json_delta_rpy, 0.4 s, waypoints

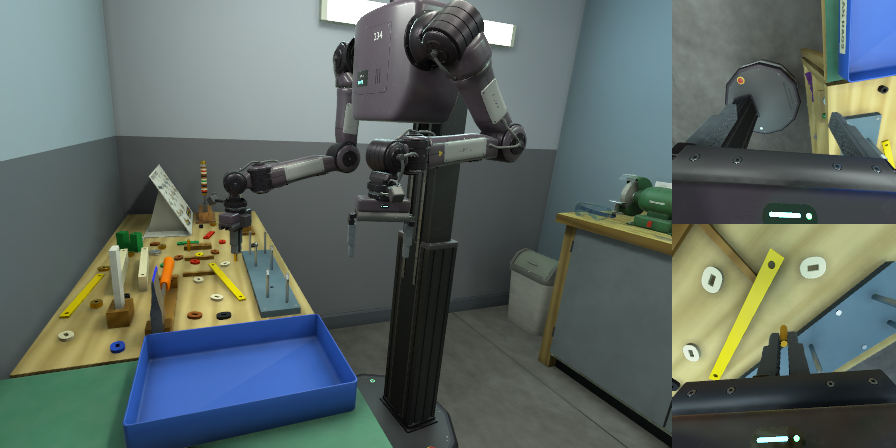R 443 -218 863, 0 -1 -100, -69 -73 0, 9. L 222 240 984, 0 0 -100, 93 -36 0, 110. Base. Camera 660 909 1252, -43 -87 -26, -90 43 5

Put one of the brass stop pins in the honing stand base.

{"right": {"position": {"x": -52.9, "y": 74.2, "z": -0.8}, "rotation": {"roll": -0.1, "pitch": -0.1, "yaw": -16.4}, "grip": 0.00}, "left": {"position": {"x": -0.1, "y": -0.1, "z": 0.0}}}
